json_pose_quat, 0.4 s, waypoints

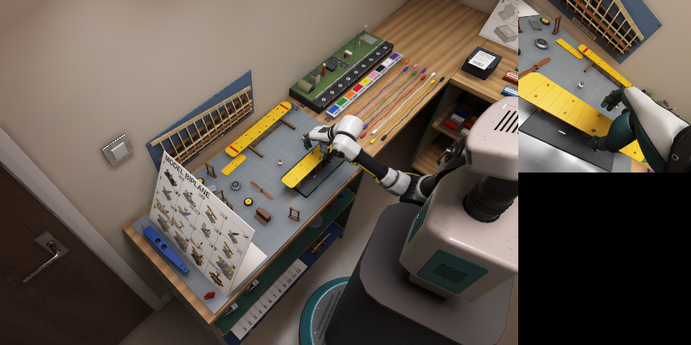R 436 -313 977, -1 -1 -100, 96 -27 -1, 60, tips 15 9 124, 24 84 125, 6 84 125, -10 40 66, -22 39 60. Base. Camera 176 503 2071, 30 -48 -82, -87 -49 -4
{"arm": {"position": [0.436, -0.313, 0.977], "rotation": [0.000, 0.797, 0.604, -0.006], "gripper": 0.060, "thumb": [0.015, 0.009, 0.124], "index": [0.024, 0.084, 0.125], "middle": [0.006, 0.084, 0.125], "ring": [-0.010, 0.040, 0.066], "little": [-0.022, 0.039, 0.060]}, "base": [0.000, 0.000, 0.000]}

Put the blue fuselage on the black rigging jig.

{"arm": {"position": [0.442, -0.333, 1.002], "rotation": [-0.007, 0.844, 0.536, 0.029], "gripper": 0.045, "thumb": [0.016, 0.021, 0.123], "index": [0.024, 0.076, 0.124], "middle": [0.006, 0.076, 0.124], "ring": [-0.010, 0.039, 0.066], "little": [-0.021, 0.039, 0.059]}}
